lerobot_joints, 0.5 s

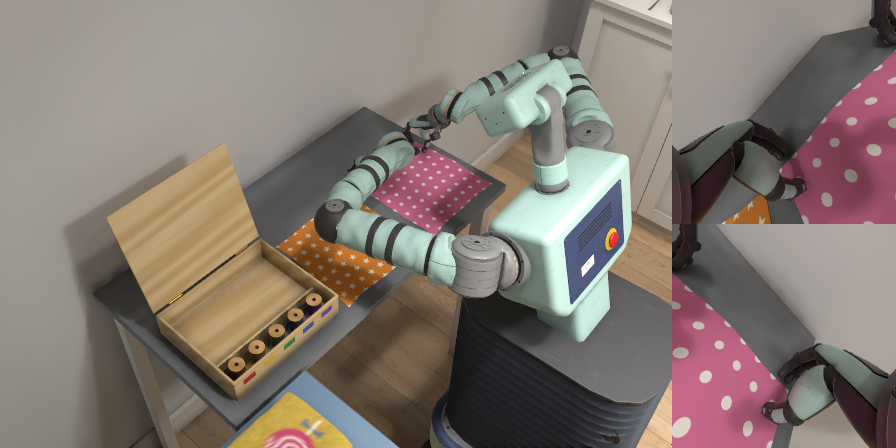R joints 93 73 -79 117 73 -78 100, 582 -197 12, 0 0 -100, 100 -1 0, 36, tips 13 16 104, 17 64 105, 3 65 105. L joints 98 40 -76 102 78 -98 116, 586 10 12, 0 -1 -100, -100 1 0, 36, tips 12 -16 104, 18 -64 105, 3 -64 106. Torso joints 108. Base. Camera -302 1094 1332, 47 -51 -72, -74 -67 -1
{"right_j1.pos": 93.1, "right_j2.pos": 72.5, "right_j3.pos": -79.1, "right_j4.pos": 116.9, "right_j5.pos": 73.2, "right_j6.pos": -77.6, "right_j7.pos": 100.4, "right_grip.pos": 45, "right_thumb_x.pos": 12.6, "right_thumb_y.pos": 15.6, "right_thumb_z.pos": 104.0, "right_index_x.pos": 17.4, "right_index_y.pos": 64.3, "right_index_z.pos": 105.2, "right_middle_x.pos": 3.0, "right_middle_y.pos": 64.8, "right_middle_z.pos": 104.9, "left_j1.pos": 98.2, "left_j2.pos": 39.6, "left_j3.pos": -75.8, "left_j4.pos": 101.6, "left_j5.pos": 77.9, "left_j6.pos": -98.0, "left_j7.pos": 116.4, "left_grip.pos": 45, "left_thumb_x.pos": 12.5, "left_thumb_y.pos": -15.5, "left_thumb_z.pos": 104.3, "left_index_x.pos": 17.6, "left_index_y.pos": -64.4, "left_index_z.pos": 105.5, "left_middle_x.pos": 3.0, "left_middle_y.pos": -64.2, "left_middle_z.pos": 105.5, "t1.pos": 107.6, "forward.pos": 0.0, "left.pos": 0.0, "turn_left.pos": 0.0}

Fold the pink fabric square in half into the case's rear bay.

{"right_j1.pos": 92.8, "right_j2.pos": 72.1, "right_j3.pos": -79.2, "right_j4.pos": 116.3, "right_j5.pos": 72.5, "right_j6.pos": -77.2, "right_j7.pos": 100.2, "right_grip.pos": 16, "right_thumb_x.pos": 12.9, "right_thumb_y.pos": 24.1, "right_thumb_z.pos": 104.2, "right_index_x.pos": 17.3, "right_index_y.pos": 52.6, "right_index_z.pos": 105.3, "right_middle_x.pos": 3.5, "right_middle_y.pos": 53.7, "right_middle_z.pos": 105.0, "left_j1.pos": 98.2, "left_j2.pos": 39.1, "left_j3.pos": -76.1, "left_j4.pos": 100.9, "left_j5.pos": 77.3, "left_j6.pos": -98.1, "left_j7.pos": 116.2, "left_grip.pos": 13, "left_thumb_x.pos": 12.4, "left_thumb_y.pos": -26.5, "left_thumb_z.pos": 104.2, "left_index_x.pos": 17.6, "left_index_y.pos": -50.4, "left_index_z.pos": 105.5, "left_middle_x.pos": 3.5, "left_middle_y.pos": -52.0, "left_middle_z.pos": 105.1, "t1.pos": 106.4, "forward.pos": 0.0, "left.pos": 0.0, "turn_left.pos": 0.0}
